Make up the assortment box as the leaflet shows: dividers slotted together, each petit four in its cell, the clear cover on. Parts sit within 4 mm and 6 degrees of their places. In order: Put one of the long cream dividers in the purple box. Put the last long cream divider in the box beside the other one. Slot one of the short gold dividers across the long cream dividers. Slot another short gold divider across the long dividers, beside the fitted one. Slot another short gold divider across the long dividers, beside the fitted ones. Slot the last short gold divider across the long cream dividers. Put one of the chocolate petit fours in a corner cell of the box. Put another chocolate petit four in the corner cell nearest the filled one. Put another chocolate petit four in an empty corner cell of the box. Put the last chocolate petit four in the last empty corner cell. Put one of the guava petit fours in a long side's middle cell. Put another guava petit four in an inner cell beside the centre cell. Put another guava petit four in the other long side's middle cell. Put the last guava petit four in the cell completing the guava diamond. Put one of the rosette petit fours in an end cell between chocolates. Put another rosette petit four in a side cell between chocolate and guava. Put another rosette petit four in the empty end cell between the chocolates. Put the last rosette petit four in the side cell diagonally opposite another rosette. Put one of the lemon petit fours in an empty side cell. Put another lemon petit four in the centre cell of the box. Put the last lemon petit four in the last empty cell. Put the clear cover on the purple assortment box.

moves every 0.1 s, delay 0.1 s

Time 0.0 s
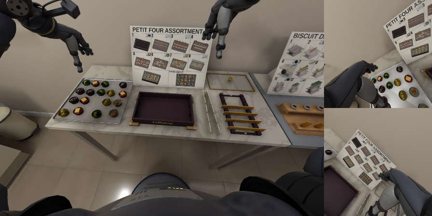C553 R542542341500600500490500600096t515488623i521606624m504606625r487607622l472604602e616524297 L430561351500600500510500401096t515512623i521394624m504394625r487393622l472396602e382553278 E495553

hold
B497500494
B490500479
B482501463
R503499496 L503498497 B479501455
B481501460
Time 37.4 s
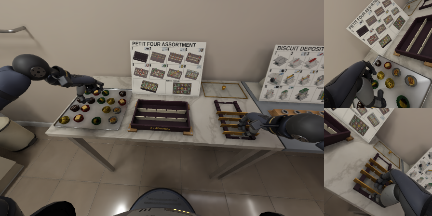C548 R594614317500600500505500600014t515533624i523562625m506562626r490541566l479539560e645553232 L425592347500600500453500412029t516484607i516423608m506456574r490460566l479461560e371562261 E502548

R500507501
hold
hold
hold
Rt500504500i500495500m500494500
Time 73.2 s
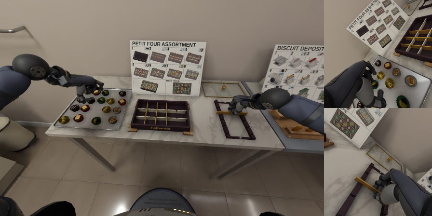C548 R596616348500600500505500600003t515538624i524555625m506556625r490540566l479539559e641561257 L425592347500600500453500412029t516484607i516423608m506456574r490460566l479461560e371562261 E502548

Rt500499500i500501500m500495500
Rt500506498i499498499m500499499
Rt501513495i499495497m500497497r500500497l500500498
Rt502519493i498492497m499495496
Rt502516494m499493496r500500497l501500497
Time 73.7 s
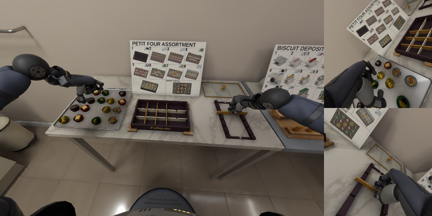C548 R596616348500600500505500600000t515540624i524553625m506554625r490540563l478539558e641561257 L425592347500600500453500412029t516484607i516423608m506456574r490460566l479461560e371562261 E502548

Rr500500497
Ri498492497l501501498
Rr500500497l500501498
R500498500
R500490500r500501497l500500498
R499479500500499500500
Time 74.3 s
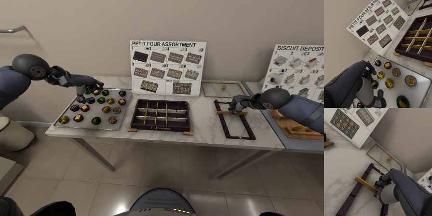C548 R596615348500600500505500600000t515540624i523553625m506554625r490540560l479540554e641561257 L425592347500600500453500412029t516484607i516423608m506456574r490460566l479461560e371562261 E502548

R494468500500496500500r500501498l500501498e501490501
R487464499500492500500
R478475499501487500500
R470491498501482501500r500501499l500501499
R468500498501480501500
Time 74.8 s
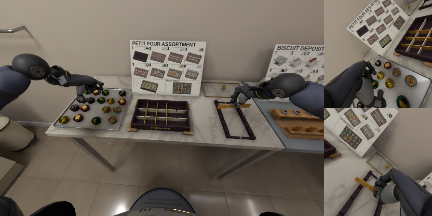C548 R589601347500600501490499600000t515540624i523553625m506553624r490541557l478541552e641558259 L425592347500600500453500412029t516484607i516423608m506456574r490460566l479461560e371562261 E502548

R469501498500480501500
R468500498500480502500
R468500498501481502500
R468500499501481501500
R468500499500480501500
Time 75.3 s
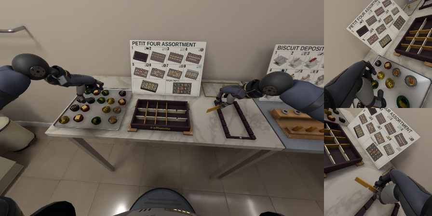C548 R571601346497600501455498589000t515540624i523553625m506553624r490542556l478542551e638559266 L425592347500600500453500412029t516484607i516423608m506456574r490460566l479461560e371562261 E502548

R468500498500480502500
R468500498500480502500e491500519
R468500498500480502500e490500520
R468500499500481502500e488505521
R468501498500481501500e486505523
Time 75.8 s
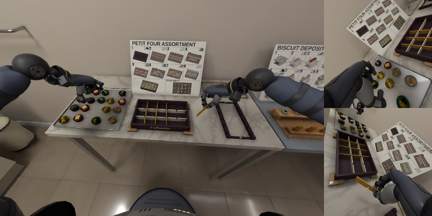C548 R554601345494600500426496567000t515540624i523553625m506553624r490542556l478542551e633561276 L425592347500600500453500412029t516484607i516423608m506456574r490460566l479461560e371562261 E502548

R468500498500480501500e485505523 Le500499500
R468499499500480501500
R468500499500481502500
R468501498499481502500
R468500498499481501500t501515494i499491496m500494497r500501499
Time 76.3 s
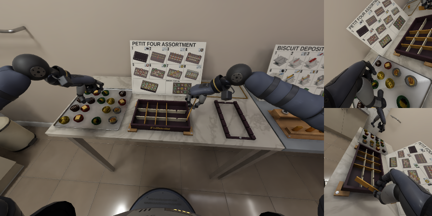C548 R537602344493600497407494537000t515540624i523553625m506553624r490542556l478542551e623565289 L425592347500600500453500412029t516484607i516423608m506456574r490460566l479461560e371562261 E502548

R469500499500481501500
R472501499500483501500
R481506499499488501500
R490510499499493501500
R496508499
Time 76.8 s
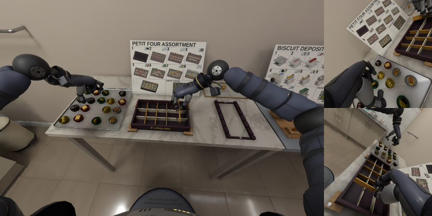C548 R524604343492600493401493509000t515540624i524552625m506554625r490543556l478542551e612568298 L426592347500600500453500412029t516484607i516423608m506456574r490460566l479461560e371562261 E502548

hold
hold
hold
R500501500500502499500
R500502499499504498500
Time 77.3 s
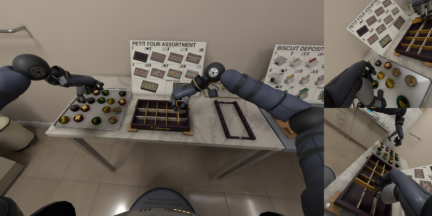C548 R523605342493599493401493508000t515540624i524552625m506554625r490543556l478542551e612569298 L425592347500600500453500412029t516484607i516423608m506456574r490460566l479461560e371562261 E502548

R500504499e501497500
R500505499e502498499
R501504501500501500500
R501503502501501500500
R500504502504500500500
